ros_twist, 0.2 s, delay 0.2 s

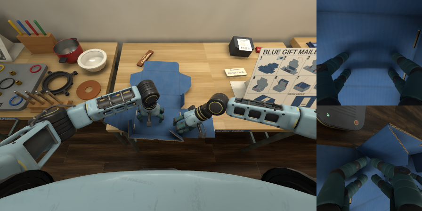R 336 -97 30, -10 55 -83, -14 82 56, 3, tips 19 -11 131, 19 9 130, -19 12 131, -19 -11 131. L 396 32 16, 1 0 -100, 4 100 0, 77, tips 19 48 131, 19 -45 131, -19 -45 131, -19 46 131. Base. Head 0 60. Camera 114 -2 632, 49 0 -87, -1 -100 0

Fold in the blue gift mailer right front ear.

right_twist: {linear: {x: 0.047, y: -0.143, z: 0.001}, angular: {x: 0.11, y: 0.04, z: -0.16}}
right_gripper: {position: 0.007}
right_thumb: {thumb_x: 0.000, thumb_y: 0.000, thumb_z: 0.000}
right_index: {index_x: 0.000, index_y: 0.000, index_z: 0.000}
right_middle: {middle_x: 0.000, middle_y: 0.000, middle_z: 0.000}
right_ring: {ring_x: 0.000, ring_y: 0.000, ring_z: 0.000}
left_twist: {linear: {x: 0.000, y: 0.002, z: 0.000}, angular: {x: 0.00, y: 0.00, z: 0.00}}
left_gripper: {position: 0.084}
left_thumb: {thumb_x: 0.000, thumb_y: 0.000, thumb_z: 0.000}
left_index: {index_x: 0.000, index_y: 0.000, index_z: 0.000}
left_middle: {middle_x: 0.000, middle_y: 0.000, middle_z: 0.000}
left_ring: {ring_x: 0.000, ring_y: 0.000, ring_z: 0.000}
cmd_vel: {linear: {x: 0.000, y: 0.000}, angular: {z: 0.00}}
head: {pan: 0.00, tilt: 0.00}
